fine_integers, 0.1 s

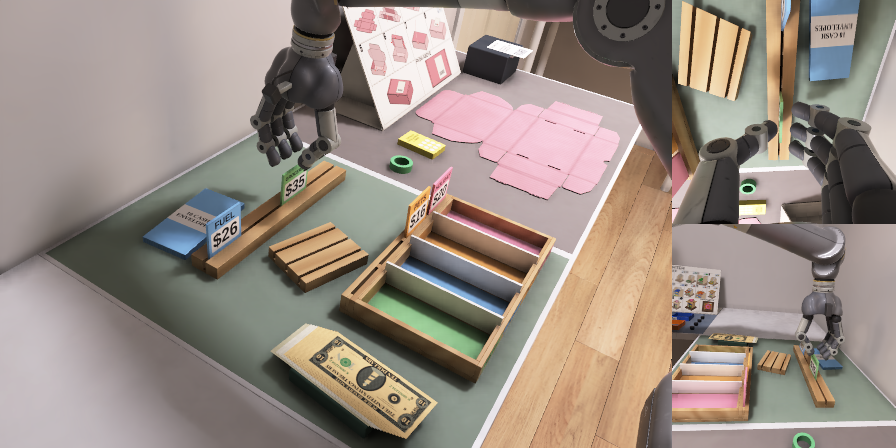R 744 -201 110, 9 -1 -100, 99 -9 9, 16, tips 0 -21 176, 30 18 178, 0 19 178, -30 19 178. Camera 330 522 602, 33 -73 -60, -87 -48 10
74355,-20061,11031,22712,20768,920,1627,0,-2104,17590,3034,1839,17786,0,1853,17826,-3034,1872,17795

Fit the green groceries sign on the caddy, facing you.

74482,-20181,10933,22654,20719,998,1623,0,-2120,17586,3034,1848,17781,0,1907,17825,-3034,1882,17791
